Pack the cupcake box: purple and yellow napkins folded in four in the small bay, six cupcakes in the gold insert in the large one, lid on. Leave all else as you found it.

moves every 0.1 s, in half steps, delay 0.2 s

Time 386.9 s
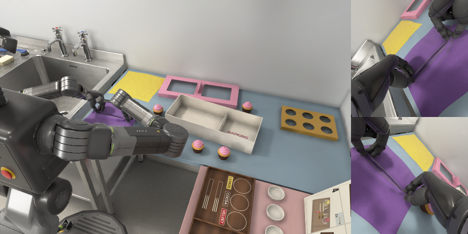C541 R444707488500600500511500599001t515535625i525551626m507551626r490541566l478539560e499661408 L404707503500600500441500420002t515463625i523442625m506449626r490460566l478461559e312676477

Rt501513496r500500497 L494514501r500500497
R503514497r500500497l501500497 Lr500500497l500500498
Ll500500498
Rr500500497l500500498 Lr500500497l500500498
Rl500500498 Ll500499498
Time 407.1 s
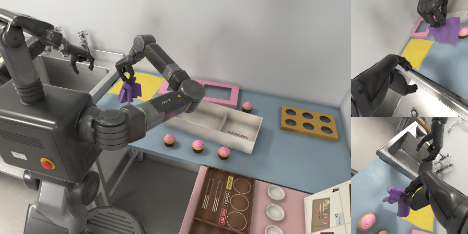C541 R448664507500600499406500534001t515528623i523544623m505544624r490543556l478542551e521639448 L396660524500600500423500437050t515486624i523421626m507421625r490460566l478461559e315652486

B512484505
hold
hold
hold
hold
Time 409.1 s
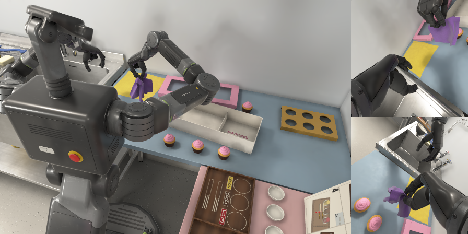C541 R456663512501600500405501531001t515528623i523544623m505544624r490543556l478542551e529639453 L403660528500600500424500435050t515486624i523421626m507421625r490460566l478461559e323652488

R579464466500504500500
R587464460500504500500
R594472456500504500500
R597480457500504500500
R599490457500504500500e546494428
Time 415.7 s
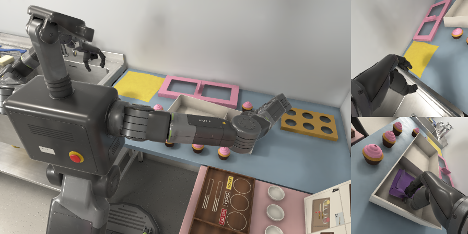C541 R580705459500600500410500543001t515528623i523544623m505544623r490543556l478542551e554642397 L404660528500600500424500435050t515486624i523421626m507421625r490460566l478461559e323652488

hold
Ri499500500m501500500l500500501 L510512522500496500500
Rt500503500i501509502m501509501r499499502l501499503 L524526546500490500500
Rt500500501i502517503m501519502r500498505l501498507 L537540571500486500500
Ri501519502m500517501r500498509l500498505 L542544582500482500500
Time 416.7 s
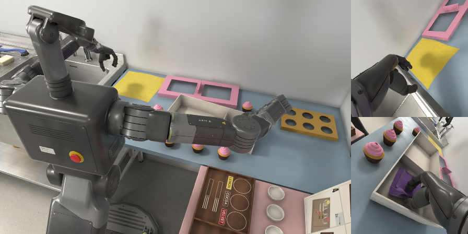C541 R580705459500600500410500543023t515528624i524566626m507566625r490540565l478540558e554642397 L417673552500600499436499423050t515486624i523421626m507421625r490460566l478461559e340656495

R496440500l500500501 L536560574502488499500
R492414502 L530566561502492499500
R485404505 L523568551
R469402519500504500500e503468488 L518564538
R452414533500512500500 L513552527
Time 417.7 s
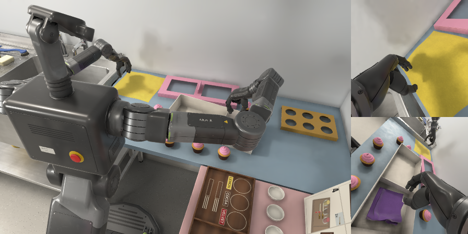C541 R564680473500600500418500557024t515527624i524566625m507566625r490540566l478540559e555635392 L428696572499600500444500417050t515486624i523421626m507421625r490460566l478461559e359660497

R402498585500532500500
R404498584503532501500
R405498581503532501500
R405498581502532499500e494510553
R403496582500532500500
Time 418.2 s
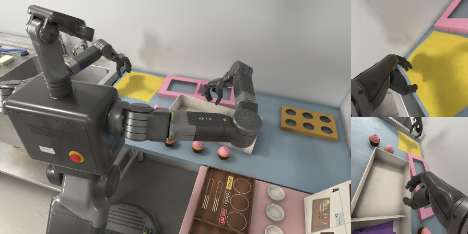C541 R541680493500600500436500577024t515527624i524566625m507566625r490540566l478540559e554638400 L428696572499600500444500417050t515486624i523421626m507421625r490460566l478461559e359660497

R405496581500532500500
R405498581503532501500
R405498581502532499500
R403498580502532499500
R404496579500532500500
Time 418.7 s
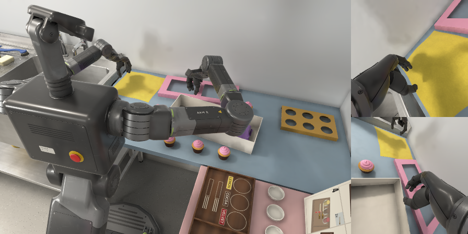C541 R519681513500600500458500591024t515527624i524566625m507566625r490540566l478540559e550642418 L428696572499600500444500417050t515486624i523421626m507421625r490460566l478461559e359660497

R405498581502532499500
R405498581502532499500e444502598
R403498582502530499500
R405496581500532500500
R407500580500532500500
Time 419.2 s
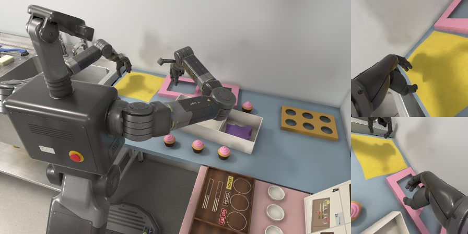C541 R497680533500600500483500598024t515527624i524566625m507566625r490540566l478540559e538643441 L428696572499600500444500417050t515486624i523421626m507421625r490460566l478461559e359659497

R408506578502530499500
R413518573502526499500
R426540563502518499500
R440560552500512500500e424518546
R457568535e443522529
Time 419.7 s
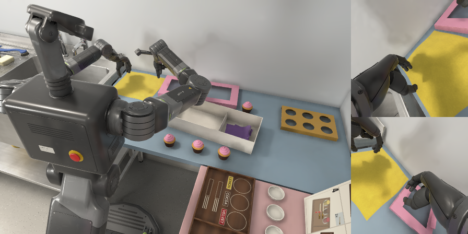C541 R475684552500600500505500600024t515527624i524566625m507566625r490540566l478540559e517645461 L427696572500600500444500417050t515486624i523421626m507421625r490460566l478461559e359660497

R471558524
R485536511
hold
hold
hold
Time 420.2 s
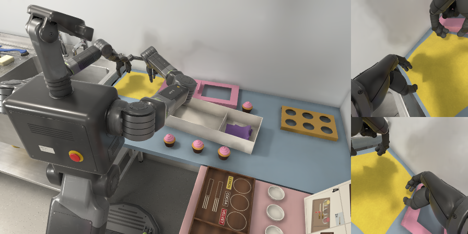C541 R469695558500600500507500600024t515527624i524566625m507566625r490540566l478540559e508648465 L427696572500600500444500417050t515486624i523421626m507421625r490460566l478461559e359660497

hold
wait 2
R503498497
R505498496
hold
hold
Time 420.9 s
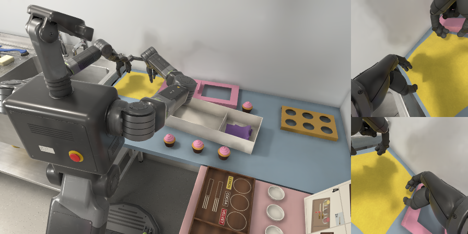C541 R469696558500600500507500600024t515527624i524566625m507566625r490540566l478540559e509648465 L427696572500600500444500417050t515486624i523421626m507421625r490460566l478461559e359660497

hold
R498520496500504500500t500497500i500503500m500504500 L499518498500502500500
R497540493500506500500t500491500i500509500m500509500 L499540498500506500500
R496552491t500487500i500513500m500513500 L499552498
R497544495500504500500 L500544500500504500500
R498534496 L500534500
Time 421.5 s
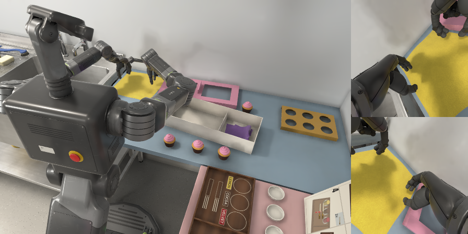C541 R469701557500600500510500600034t515522624i524571625m507572625r490540566l478540559e508652464 L427701572500600500442500419050t515486624i523421626m507421625r490460566l478461559e360662496

R498526496 L499526498500502500500
R498522496 L499520498
R499520498 L499518498
L498516496
hold
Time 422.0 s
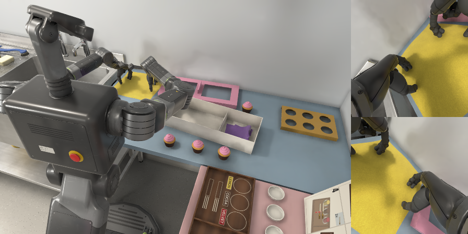C541 R469708557500600500511500599050t515514624i524579625m506579625r490540566l478540559e506655464 L427708573500600500441500420050t515486624i523421625m507421625r490460566l478461559e361664495

R501516497 L499516498
Li501500500
Rt501501501i500500501
Rm500501501 Li501499500
hold
Rt501505500i500495500m500496500 Lt500495500i500505500m500505500
R501516497m500495500
Ri500495500
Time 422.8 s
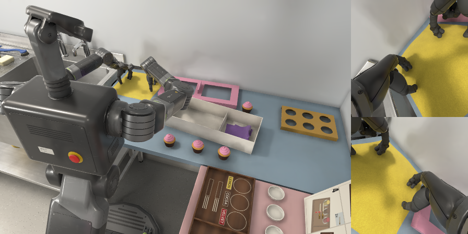C541 R468707557500600500511500599050t514514625i523579626m506579625r490540566l478540559e506655464 L427708573500600500441500419050t515486624i524421625m507421625r490460566l478461559e361664495

Rt501505500i500495500m500495500 Lt500495500i500505500m500505500
Rt501505500i500495500m500495500 Li500505500m500505500
Ri500494500m500495500
Rt501505500i500494500m500495500 Lt501495500i500505500m500505500
Rt501506500i500494500m500495500 L497518499t501495500m500505500
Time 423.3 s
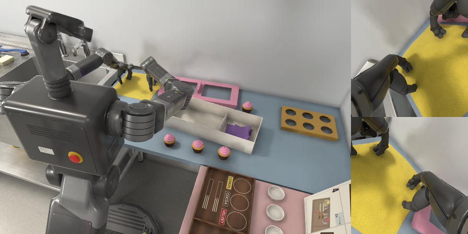C541 R468707557499600500511500599041t514517625i524573626m506571625r490540566l478540559e506655464 L428708573500600500441500419041t514484624i524427625m507429625r490460566l478461559e361664495

Ri500494500m500495500 Lt501494500i500505500
Rt501506500i500494500m500495500 Li500505500m500505500
Rt501506500i500494500m500495500 L497518497t501494500i500505500m500505500
Rt500506500i500494500m500495500 Lt501494500i500505500m500505500
Rt500506500i500493500m500495500 L497516497t501493500i500505500m500505500
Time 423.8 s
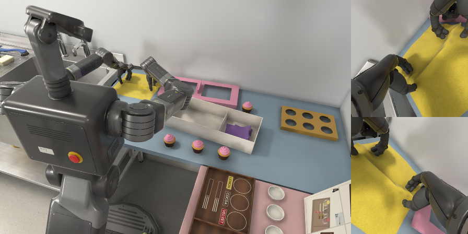C541 R468707557499600500511500599029t515521625i524566626m506564625r490540566l478540559e506655464 L428708573500600500441500420033t514482625i524432625m507435625r490460566l478461559e361664495

Rt500507500i500493500m500495500 Lt501493500i500505500m500505500
Rt500507499i499493499m500495500 L497518499t501492500i499505500m500505500
Rt501507499i499493499m500495500 Lt501492500i499506500m500505500
Rt501506500i499493500m500495500 Lt501492500i499506500m500505500
Ri500494500m500495500 Lt501491499i500507499m500505500
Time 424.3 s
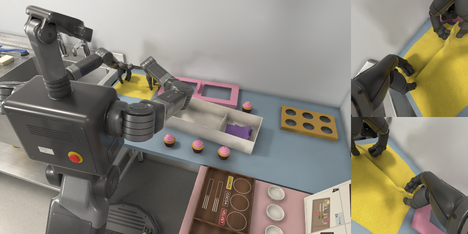C541 R468707557499600501511499599014t514529624i524558626m506556625r490540566l478540559e506655464 L428707573500600500441500420023t514478625i524438626m507443625r490460566l478461559e361664495

Rt500504500i500500499m500495500 L495518498t501491499i500507499m500505500
Rt500506500m500495500 Lt501491499i500507499m500505500
R505518496t500506500m500495500 L497516499m500505500
Rt500506500m500499500 L498516501t500492499i500505500
Rt500507499 Lt500492500
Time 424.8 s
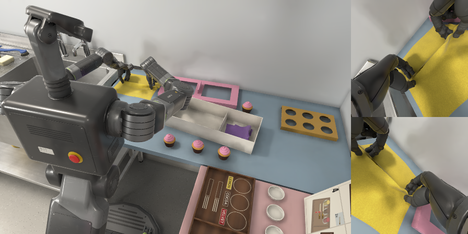C541 R468707557499600501511499599002t515535625i524554625m506550626r490540566l478540559e506655464 L427707572500600500441500420008t515472625i524447625m507450626r490460566l478461559e361664495

Rt500505499m500497499 Lt500493500i499504500
Rt500509497i499497499m499495498r500500499l501500499 L497518499t500492500i499504499
Rt501513496i499495499m499492497r500500497l501500497 Lt500494498i499502499m499502499
Lt501489497i499504499m499504498r500500499l501500499
Rr500500497 Lt501484495i498506498m499506497r500500497l501500497
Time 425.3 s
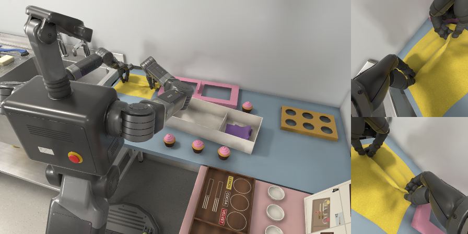C541 R468707557499600500511500599000t516537625i524555625m506550626r490540566l479540559e506655464 L428707572500600500441500420001t515467626i524451625m507452626r490460566l478461559e361664495

Rr500500497l500500498 L496518500m499506497
Rl500500498 Lr500500497
Rr500500497l500501498 Lr500500497l501500498
Rr500500497l500501498 Ll501499498
Rl500501498 Lr500500497l500499498
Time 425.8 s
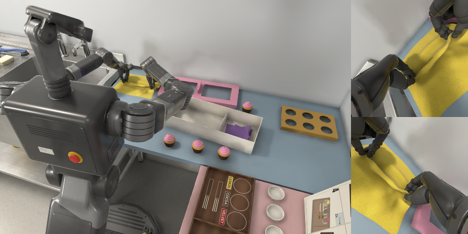C541 R468707557499600500511500599000t516537625i524554625m507549626r490540561l479540554e506655464 L428707572500600500441500420000t515467625i524452625m506452626r490460562l479461556e361664495

R505514497r500501497l500501498 L496514500r500500497l500500498
R505494496l500501498 L496494500l500500498
R505470496 L496470500r500499497l500499498
R504452498r499501499 L497452499l500499498
R501444497502500499500 L498446496502500499500
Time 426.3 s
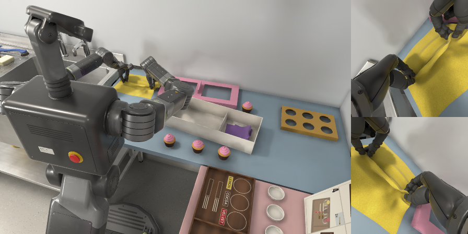C541 R468706557500600499511501599000t516537625i524554625m507549626r491541557l478542551e507654464 L427706573499600499441499420000t515466625i524451625m506452626r490460558l479460553e361664496

R501464493i499496498r499501499 L497464495r500499499l500499499
Rr500502499 L498484496
Rm499492496 Lr500498499
hold
R500498500i499496499
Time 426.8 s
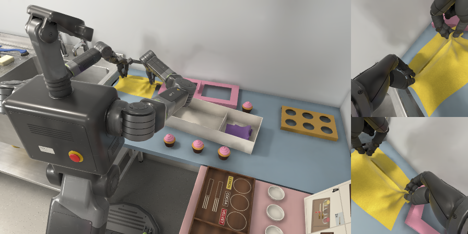C541 R468699556500600500511500599000t516537625i524554625m507549626r490543556l478542551e508651464 L427699572500600500441500419000t515466625i524451625m506452626r490458556l478458551e360661497

hold
hold
hold
hold
hold
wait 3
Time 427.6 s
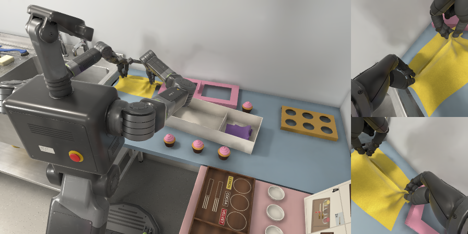C541 R468699557500600500511500599000t516537625i524554625m507549626r490543556l478542551e508651465 L427699573500600500441500419000t515466625i524451625m506452626r490457556l478458551e360661497

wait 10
R500494496 L498494496
R499470489 L496470491
R496444482 L492444484
R493424475 L490422474
R489420466e522464496 L487418466
R484420457 L483420457
R483428448 L479428450500500500500
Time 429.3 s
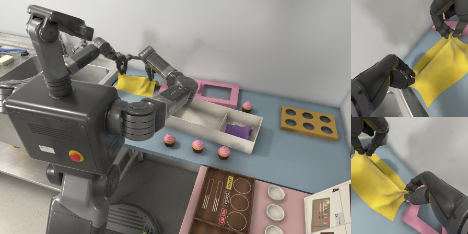C541 R467689554500600500511500599000t516537625i524554625m507549626r490543556l478542551e511647464 L426689569500600500441500419000t515466625i524451625m506452626r490457556l478458551e356659497

R478454438 L476452438
R474480430 L473478431
R474514430 L473512431e446520479
R477536436 L474534435
R477548440 L478548438
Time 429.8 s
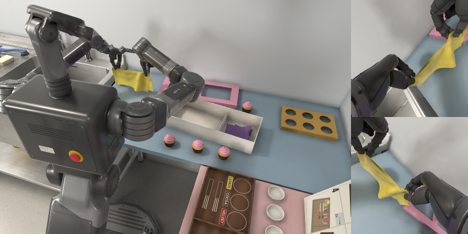C541 R462678540500600501511499599000t516537625i524554625m507549626r490543556l478542551e517644461 L421678556500600501441501419000t515466625i524451625m506452626r490457556l478458551e345659495

R479548439e514526483 L478548438
R477546436e512524483 L477546436
R476544434 L474546435
R476544434 L474546435
R476544434 L474546435
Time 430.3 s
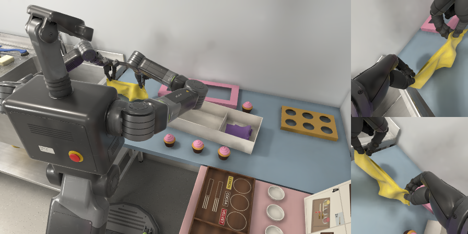C541 R456688526500600500511500599000t516537625i524554625m507549626r490543556l478542551e520651457 L415688542500600501441501419000t515466625i524451625m506452626r490457556l478458551e333666487

R475544437 L477544436
R476546434 L477544436
R477544436 L475544437
R478542438e498526486 L475542437
R479536446e497524488 L479536446
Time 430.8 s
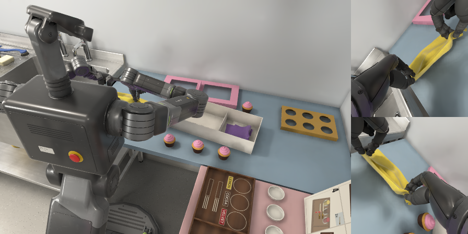C541 R450699511500600500511500599000t516537625i524554625m507549626r490543556l478542551e520660453 L410700527500600500441500419000t515466625i524451625m506452626r490457556l478458551e323671477

R484528457e497518493 L484528457
R493516475 L491516476
hold
L501498497
hold
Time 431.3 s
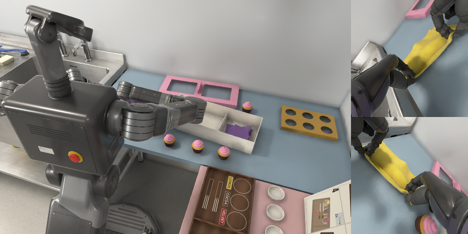C541 R447707501500600500511500599000t516537625i524554625m507549626r490543556l478542551e520664451 L405707517500600500441500419000t515466625i524451625m506452626r490457556l478458551e318673471

hold
R501498497t499511496i499497499m499495497r500500501 Lt501487496i499504498m500504497
Rt499502498i500504500m499504499r500499502l501499503 Lt501495498i501493502m501495499r500501502l500500502
Rt499493499i500511500m499514499r500499505l501498507 Lt500505499i500486501m501484500r500502505l501503505
Rt499489499i500512500m499515499r500498505l500498505 Lt500509500i499488500m500484500r500502509l501502505
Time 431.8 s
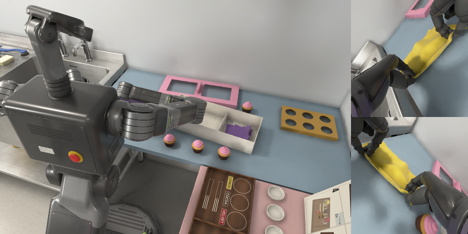C541 R447707501500600500511500599000t516538625i524555625m507550626r490543557l478541552e520664451 L406707517500600500441500419000t515465625i524450626m506451625r490458556l478458551e318673471

Rt499488500i500510500m500515500r500499504l500499503 Lt500511500i500486499m499485500l500501503
Rm500508500l500500502 Lt500506500i500491499m499493500l500500502
Rr500500502 Lt500502500i500495500m500497500r500500502l500500502
Rr500500502
Rr500500502l500500501 Ll500500502
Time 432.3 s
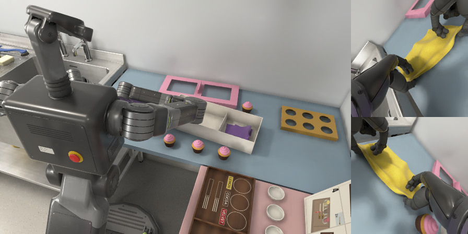C541 R447707501500600500511500599027t515526624i524568625m506568625r490541563l478540558e520664451 L406707517500600500441500419026t515474624i524433626m506433625r490460566l479460557e318673471

Rr500500502
Rt500503500i500499500m500499500r500499502
Rt501508499i500497499m500497499r500499499l501500499
Rt501510498i499496499m500495499r500500497l501500497 Ll501501501
Rt500498500i500501500m500501500r500500501l501500501
R498498490t499494501i500502501m500502501l500500502 L498498490
R491498476r500500502l500500502 L490498474
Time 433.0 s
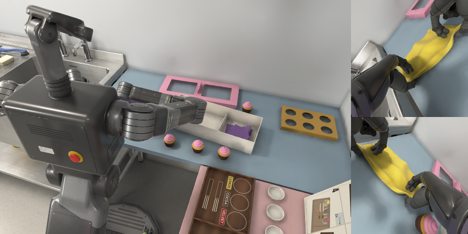C541 R447707501500600500511500599016t516533623i523565624m506564624r490541563l479540557e520664451 L406707517500600500441500419026t515474625i524433626m506433625r490460566l479461560e318673471

R486498460r500500501 L486498460
R483496453 L484496455
R486484460 L486484460
R492464473 L491464476
R499460487 L497458488
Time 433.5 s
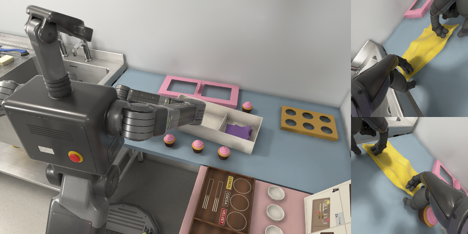C541 R444706493500600500511500599026t515526624i524567625m506567625r490540566l479539559e518666451 L402706509500600500441500419026t515474625i524433626m506433625r491460566l479461560e313672468

R500472496
hold
hold
hold
R502478508500494500500t500497500i500503500m500503500e505480506 L493472508t500502500i500498500m500498500
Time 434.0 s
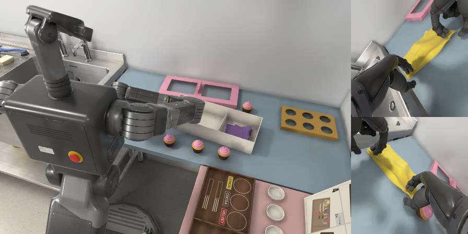C541 R443701491500600500511500599026t515526624i524567625m506567625r490540566l479539559e518664452 L402701508500600500441500419026t515474625i524433626m506433625r491460566l479461560e313670469

R500458520500486500500t500492500i500508500m500509500e509466511 L483446521500502500500t500508500i500492500m500492500
R494456529500472500500t500486500i500514500m500514500e516462510 L468422537500508500500t500511500i500488500m500488500
R486476531500456500500t500487500i500513500m500513500e519470502 L459422545500514500500
R482490533500446500500 L451418551500518500500
R478492534501442502500 L447416553500520500500
R478494534501440502500 L444416555500522500500t500501500
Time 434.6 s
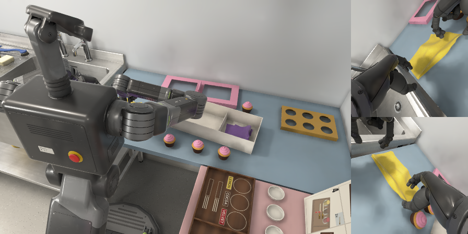C541 R441694497501600500489500599053t515513624i524581625m506581625r490540566l479539559e521657454 L395687515500600500436500423048t515484625i524421626m507421625r491460566l479461560e308660471

R478494534501440502500 L446418554500522500500
R478494534501438502500 L446418554500520500500
R478494534501440502500 L450422549500520500500
R478496532501440502500 L458434542500516500500
R478496532501440502500 L470452529500514500500
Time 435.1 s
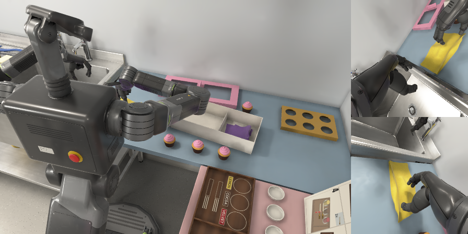C541 R436693506500600500443501582057t515511624i524583625m506583625r490540566l479539559e522652455 L382668528500600500424500435050t515485625i524421626m507420625r491460566l479461560e305650473

R479494532501442502500 L484472514
R481492531501446502500 L495486504
R485494525501454502500
R488496517503464501500
R493498508502480499500e484494512
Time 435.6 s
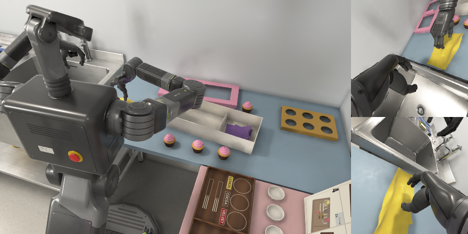C541 R430692514500600500412500547057t515511624i524583625m506583625r490540566l479539559e516649461 L377660534500600500419500442050t515485625i524421626m507420625r491460566l479461560e306648475

hold
hold
hold
hold
hold
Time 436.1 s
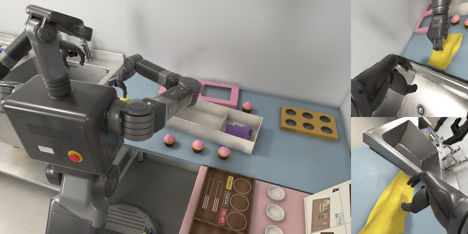C541 R429692516500600500407500536057t515511624i524583625m506583625r490540566l479539559e514649462 L377660534500600500419500442050t515485625i524421626m507420625r491460566l479461560e306648475

R502526495500502500500
R502552490500504500500 L501498497
R503568488500506500500
R502560490
R501546493500502500500
R501536497
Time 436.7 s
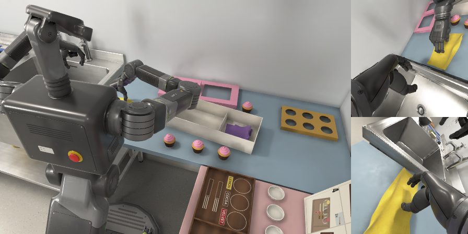C541 R429702514500600500408500539057t515511624i524583625m506583625r490540566l479539559e514654460 L377660534500600500419500442050t515485625i524421626m507420625r491460566l479461560e306648475

R499528498
R501524497
R505524496
hold
Ri500502500m500502501
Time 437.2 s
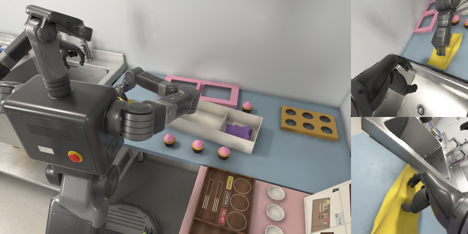C541 R429708514500600501408499539057t515510624i523582625m506582625r490540566l479539559e513657459 L376660533500600500419500442050t515485625i524421626m507420625r491460566l479461560e306648475

Rt501501501
hold
Ri501502500m501503501
Rt501502501
Rt501505500i500495500m500496500
R505522496
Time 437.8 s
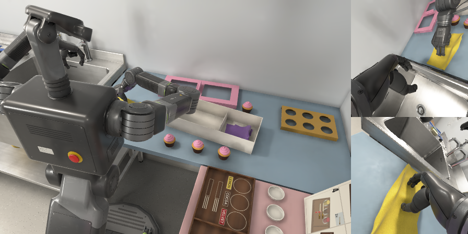C541 R428707514500600501408500539058t515509625i524583625m507582625r490540566l479539559e513657460 L376660533500600500419500442050t515485625i524421626m507420625r491460566l479461560e306648475

R505520496
Ri500495500m500496500
Ri500495500m500496500
Rm500496500
Ri500495500m500496500
Rt501506500m500496500
Rt501501500i500496500
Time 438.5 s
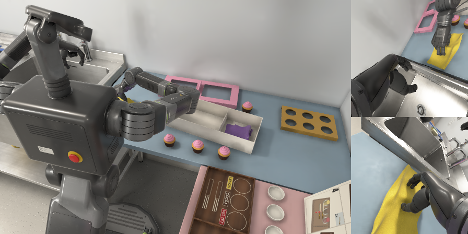C541 R428708514500600501408500539052t514509624i524577625m506576625r490540566l479539559e513657460 L376660533500600500419500442050t515485625i524421626m507420625r491460566l479461560e306648475

Ri500496500m500496500
hold
Ri500496500m500496500
R509522496m500496501
Ri500497501
Ri500497500m500496500
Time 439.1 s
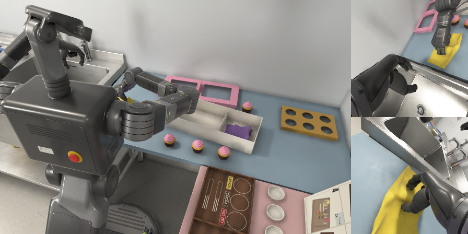C541 R428708514500600501408500539047t514508624i523572625m506569625r490540566l479539559e513657460 L376660533500600500419500442050t515485625i524421626m507420625r491460566l479461560e306648475

Ri500496500m500496500
Ri500496500m500495500
R506520495
Ri500497501m500496501
Ri500497500m500496500
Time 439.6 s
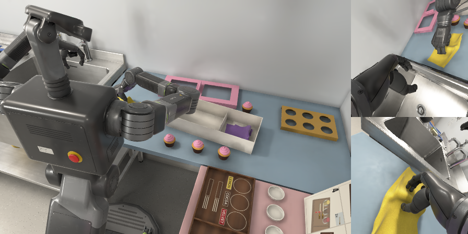C541 R428708514500600501408500539041t515509624i523567625m506564625r490540566l479539559e513657460 L376660533500600500419500442050t515485625i524421626m507420625r491460566l479461560e306648475

Ri501497500m500496500
R509522496i501496500m500495500
hold
Ri500497501m500496501
Ri500498501m500496501
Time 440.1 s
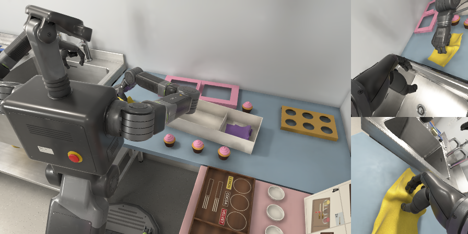C541 R428708514500600501408500539035t515509624i524560625m506557625r490540566l479539559e513657460 L376660533500600500419500442050t515485625i524421626m507420625r491460566l479461560e306648475

Ri500497501m500496501
Ri500497500m500496500
Ri500497500m500496500
Ri500497500m500496500
R506520495i501498501m500496501
